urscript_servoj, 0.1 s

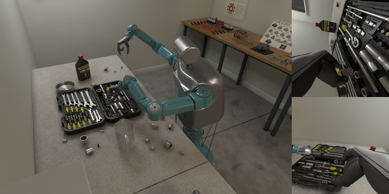R joints 109 75 -56 83 114 -85 24, 519 -387 1142, -5 62 -79, 100 8 0, 27, tips 15 17 124, 15 76 125, 6 44 74. L joints 93 9 -70 84 38 -73 -1, 663 -20 957, 53 31 -79, -51 86 0, 12, tips 15 -28 124, 15 -63 125, 6 -45 63. Torso joints 192. Base. Camera 628 1178 1807, -15 -80 -57, -98 18 1
servoj([1.8944, 1.3027, -0.9754, 1.4423, 1.9896, -1.4801, 0.4235]) # right
rq_move(183) # right
set_thumb([0.015, 0.017, 0.124]) # right
set_index([0.015, 0.076, 0.125]) # right
set_middle([0.006, 0.044, 0.074]) # right
servoj([1.6313, 0.1557, -1.2228, 1.4595, 0.6711, -1.2799, -0.0167]) # left
rq_move(224) # left
set_thumb([0.015, -0.028, 0.124]) # left
set_index([0.015, -0.063, 0.125]) # left
set_middle([0.006, -0.045, 0.063]) # left
set_torso([0.192])
set_base([0.000, 0.000, 0.0000])

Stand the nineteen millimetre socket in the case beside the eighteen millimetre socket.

servoj([1.8948, 1.3030, -0.9748, 1.4423, 1.9906, -1.4803, 0.4239]) # right
rq_move(182) # right
servoj([1.6119, 0.1136, -1.2629, 1.3841, 0.5911, -1.2044, -0.0303]) # left
rq_move(255) # left
set_thumb([0.016, -0.043, 0.120]) # left
set_index([0.017, -0.049, 0.120]) # left
set_base([0.000, 0.000, 0.0001])
